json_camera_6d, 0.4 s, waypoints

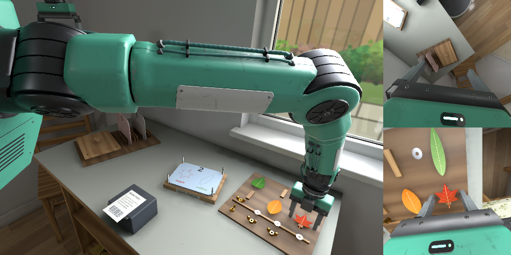R 372 308 716, -2 89 45, 75 31 -58, 65. L -471 -322 794, -2 90 44, -100 -1 -2, 110. Base. Camera 614, 1 -90 -45
{"right": {"position": [0.372, 0.308, 0.716], "rotation": [0.658, -0.322, 0.680, 0.752, 0.308, -0.582], "gripper": 0.065}, "left": {"position": [-0.471, -0.322, 0.794], "rotation": [0.009, 0.444, -0.896, -1.000, -0.011, -0.016], "gripper": 0.110}, "base": [0.000, 0.000, 0.000]}

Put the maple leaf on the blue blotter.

{"right": {"position": [0.372, 0.307, 0.716], "rotation": [0.658, -0.322, 0.681, 0.752, 0.312, -0.580], "gripper": 0.059}, "left": {"position": [-0.472, -0.321, 0.794], "rotation": [0.009, 0.445, -0.896, -1.000, -0.010, -0.015], "gripper": 0.110}, "base": [0.000, 0.000, 0.001]}
